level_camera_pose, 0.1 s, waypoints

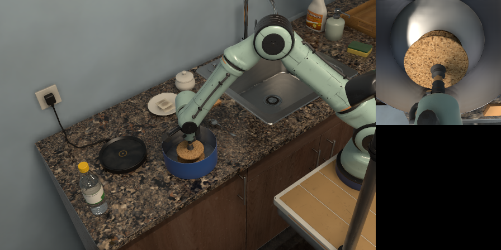R -83 1051 1032, -3 100 0, -73 -2 68, 0. Camera 1108, -6 67 74, 100 9 0
R479763508497600500427498568000

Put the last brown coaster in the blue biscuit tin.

R479772508497600500427498568000
